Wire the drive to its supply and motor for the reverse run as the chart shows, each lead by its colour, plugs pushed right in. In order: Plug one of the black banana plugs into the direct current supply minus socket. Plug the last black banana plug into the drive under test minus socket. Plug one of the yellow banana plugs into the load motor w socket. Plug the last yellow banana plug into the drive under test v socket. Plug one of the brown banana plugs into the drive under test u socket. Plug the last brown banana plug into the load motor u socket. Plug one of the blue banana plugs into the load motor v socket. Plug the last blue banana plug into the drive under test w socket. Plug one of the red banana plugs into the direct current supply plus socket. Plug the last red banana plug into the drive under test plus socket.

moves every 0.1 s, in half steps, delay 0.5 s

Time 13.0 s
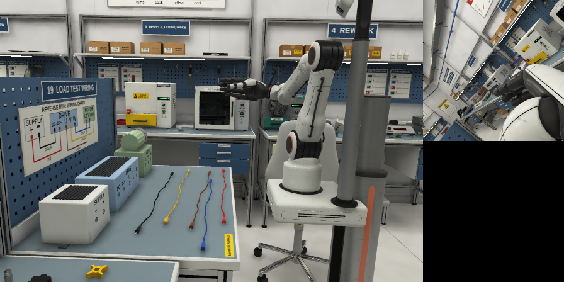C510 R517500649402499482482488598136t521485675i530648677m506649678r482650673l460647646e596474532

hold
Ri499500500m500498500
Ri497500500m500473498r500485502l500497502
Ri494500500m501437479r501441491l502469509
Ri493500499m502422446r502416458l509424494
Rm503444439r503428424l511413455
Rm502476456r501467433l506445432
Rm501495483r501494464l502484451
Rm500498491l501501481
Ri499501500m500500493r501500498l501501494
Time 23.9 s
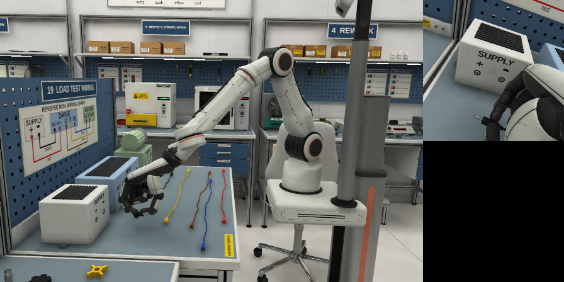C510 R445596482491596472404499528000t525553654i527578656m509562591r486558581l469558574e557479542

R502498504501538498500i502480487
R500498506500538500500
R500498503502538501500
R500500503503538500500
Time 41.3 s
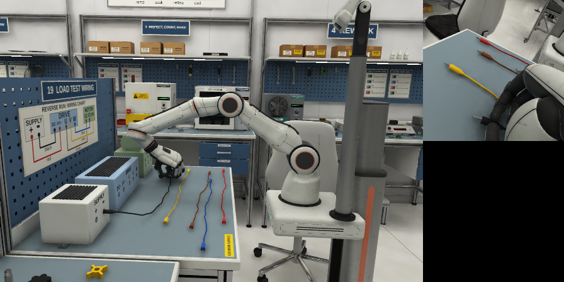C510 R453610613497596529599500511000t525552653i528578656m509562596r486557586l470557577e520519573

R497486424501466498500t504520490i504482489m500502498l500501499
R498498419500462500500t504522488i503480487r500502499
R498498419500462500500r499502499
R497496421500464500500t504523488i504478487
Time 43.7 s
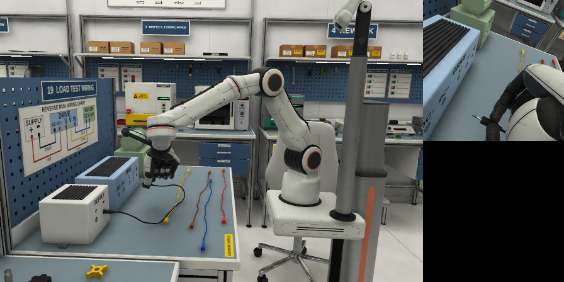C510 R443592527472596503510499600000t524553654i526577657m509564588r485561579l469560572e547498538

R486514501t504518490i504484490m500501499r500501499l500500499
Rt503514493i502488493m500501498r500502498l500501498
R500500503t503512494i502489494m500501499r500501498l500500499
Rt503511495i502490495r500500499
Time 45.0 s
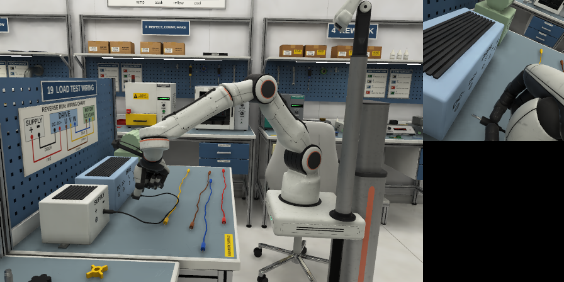C510 R436600523472596501503500600000t525552655i526577657m509564588r486561579l468559571e542503536

R489496504
R494498500
R494498500
hold
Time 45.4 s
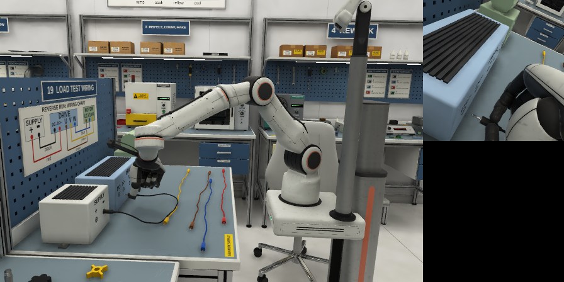C510 R431600523474597501501500600000t525552655i526577657m509564588r486561579l468559571e538506535

hold
R497498500
R494498500
R492498501i502489494
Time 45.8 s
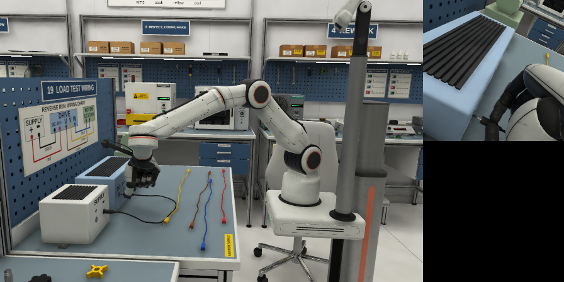C510 R428600523475597501501500600000t526552655i526577657m509564589r486561579l469559572e536508535

R490498502t503515492i502487493
R490498502t504518491i503485491
Rt504520489i504483489
R496498502t504522488i504481488
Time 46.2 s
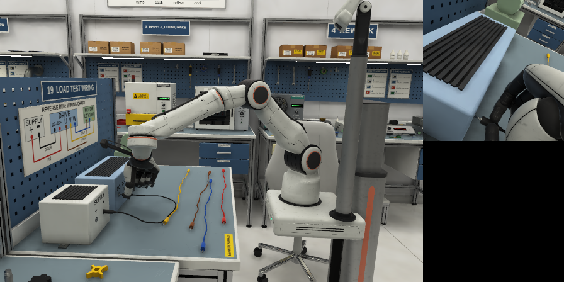C510 R427600523475597501501500600000t525552655i526577657m509564589r486561579l469559572e536508535

R493498502t505524486i505479486
R492498501
R492498501500498500500
R492496501
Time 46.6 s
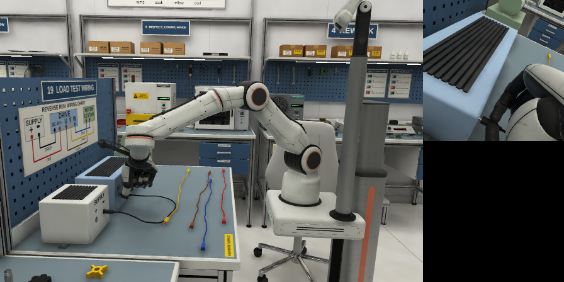C510 R425600523475597501501500600000t525552654i526577657m509564589r486561579l469559572e535509535

R490496502
R489498501
R487498502
R487498502
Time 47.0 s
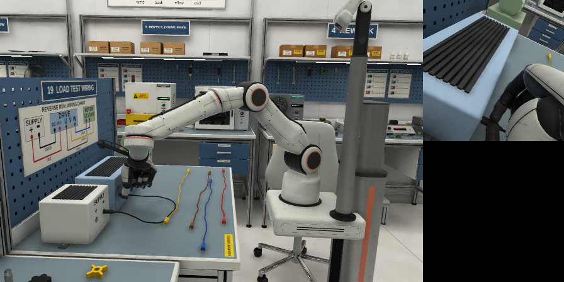C510 R425600523475597501501500600000t525553654i526577657m509564589r486561579l469559572e534510534

hold
R489498501
hold
Rt503523487i505478485
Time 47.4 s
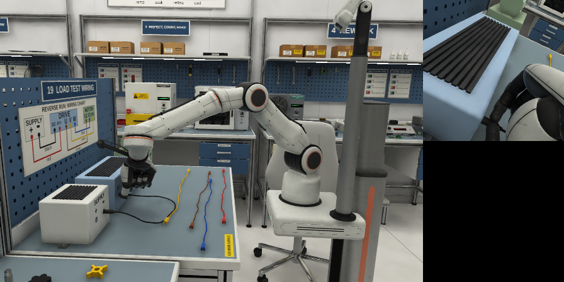C510 R424600523474597501501500600000t525553654i526577657m509564589r486561579l469559572e533510534

R489496501
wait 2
R496498502
R502498501
R503498503
R506498502
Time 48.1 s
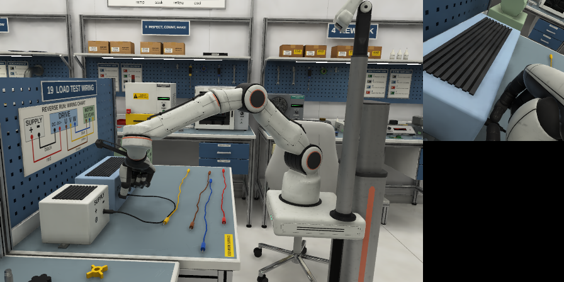C510 R423600523474597501501500600000t523553654i526578657m509564589r486561579l469559572e533511534

hold
Rt503519489i504481488m500500499
R502498501t503519490i504482489
R499498502t503521489i504480487
Rt502519490i504482489
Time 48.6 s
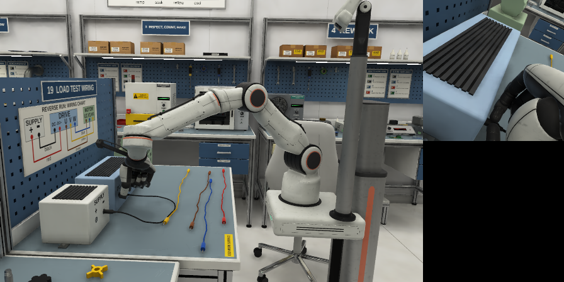C510 R424600524474597501501500600000t524553654i526577657m509564589r486561579l469559572e534510534

Rt503521489i505480487m500500501
Rt503523487i505478485
hold
Rt502518491i503483490
Rt501506497i501494497
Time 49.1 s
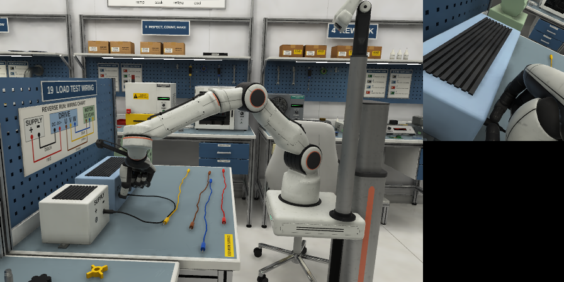C510 R424600523475597501501500600000t524553654i526577657m509564588r486561579l469559572e534510534

Rt500499500i499500500
Rt499498500i497501500
Rt500498500i499502500
Rt500498500i499502500
Rt500494500i499507499m500499502r500499502l500499502
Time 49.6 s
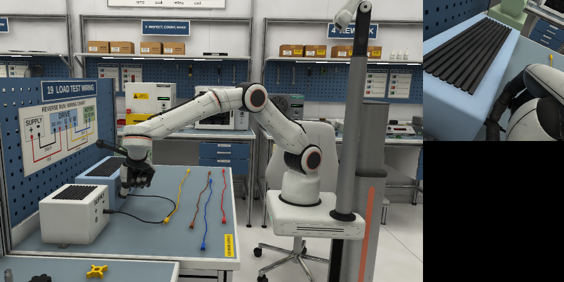C510 R424600524475597501501500600000t525553654i529578657m509564589r486561579l469559572e534510534

Rt501493500i499510499m500499508
Rt500495500i499508499m500497510r500497508l501497507
Rt500499500i499503500m499498510r500498505l501499504
Ri500499500m499500508r500496506l501498508
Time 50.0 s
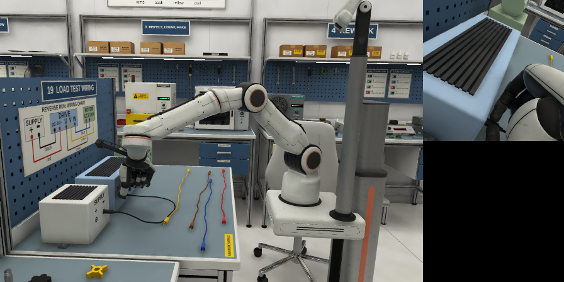C510 R423600523475597501501500600000t524550654i526580657m509564589r486561579l469559572e533510534

Rm500500503r500499507l501499506
Ri500499500m500500503
Rm500501503r500501505
Rm500501503l501500501
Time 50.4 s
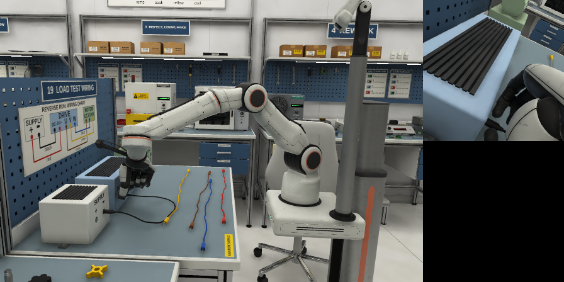C510 R423600523475597501501500600010t524544654i525589656m509561599r486558586l469557578e533510534

hold
hold
hold
R503496503
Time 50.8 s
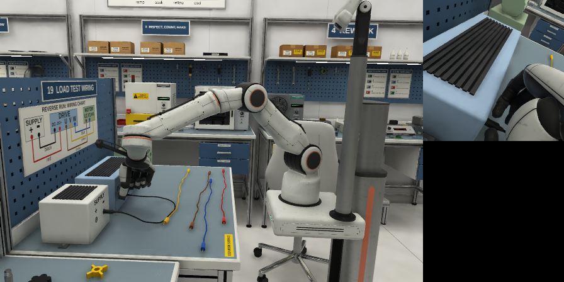C510 R423600523475597501501500600009t524545654i525589656m509561604r486557593l470556584e533510534

hold
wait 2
R514476502
R531452503
R560442507500502500500
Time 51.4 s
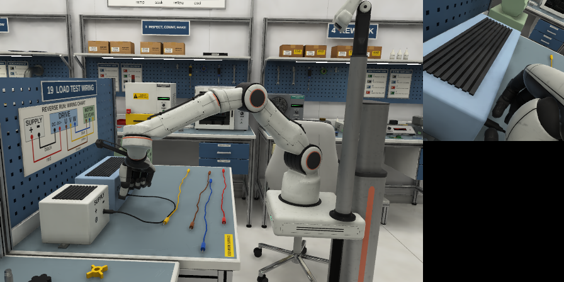C510 R424600524475597501501500600009t524545654i525589657m509562605r486557594l470556584e534510534

R580454514500506500500
R571470543500518500500
R552484574500532500500
R537496589502538501500
R531500590502538501500
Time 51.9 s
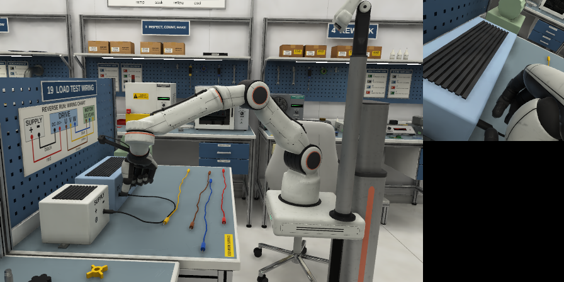C510 R428593524474597500501500600009t524545654i525589657m509562605r486557594l470556584e540503537

R530502594502540501500
R529500596502540501500
R528500593503538500500
R527500594504540501500
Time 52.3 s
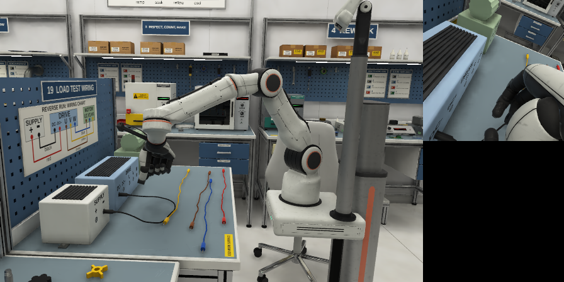C510 R442588535473596504517500599009t524545654i525589657m509562605r486557594l470556584e547496543

R527502594504540501500
R527502592503538500500
R527502594504540501500
R527500594504540501500
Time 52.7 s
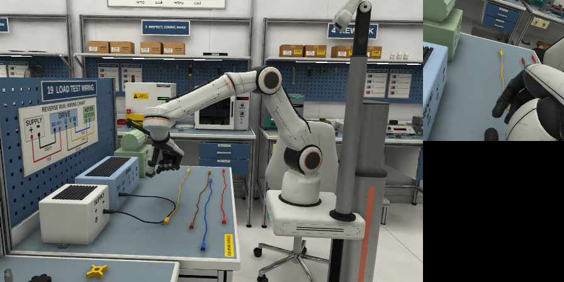C510 R448588555473596512544501590009t524545654i525589657m509562605r486557594l470556584e547495549

R527500592504538501500
R527500592504538501500
R527500592504538501500
R524502592504538501500
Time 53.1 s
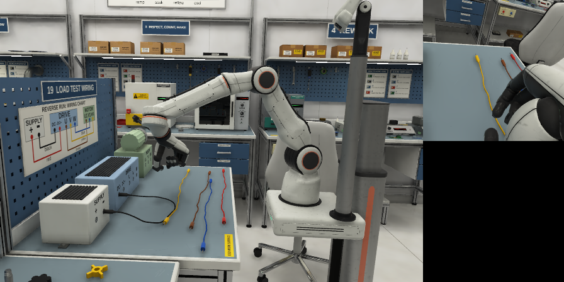C510 R454588576477595521568500573009t524545654i525589657m509562605r486557594l470556584e545495555

R524500592504538501500
R526500593503538500500
R525500590503536500500
R524502586504534501500
